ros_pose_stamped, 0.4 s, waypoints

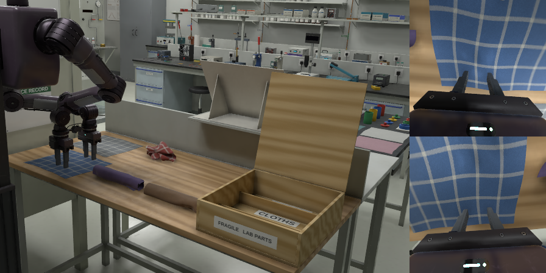R 259 76 878, -1 0 -100, -3 -100 0, 44. L 410 72 878, -1 0 -100, 3 100 0, 44. Base. Camera -858 -1447 1544, 79 55 -28, 58 -81 4
right_pose: {position: {x: 0.2591, y: 0.0763, z: 0.8783}, orientation: {x: 1.000, y: -0.015, z: -0.004, w: 0.001}}
right_gripper: {position: 0.0440}
left_pose: {position: {x: 0.4095, y: 0.0720, z: 0.8777}, orientation: {x: -0.016, y: -1.000, z: -0.001, w: 0.003}}
left_gripper: {position: 0.0435}
base: {forward: 0.0000, left: 0.0000, turn_left: 0.000}

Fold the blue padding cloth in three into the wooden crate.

right_pose: {position: {x: 0.2591, y: 0.0777, z: 0.8632}, orientation: {x: 1.000, y: -0.020, z: -0.001, w: -0.002}}
left_pose: {position: {x: 0.4098, y: 0.0710, z: 0.8633}, orientation: {x: -0.021, y: -1.000, z: 0.002, w: 0.001}}
base: {forward: 0.0001, left: -0.0002, turn_left: 0.000}
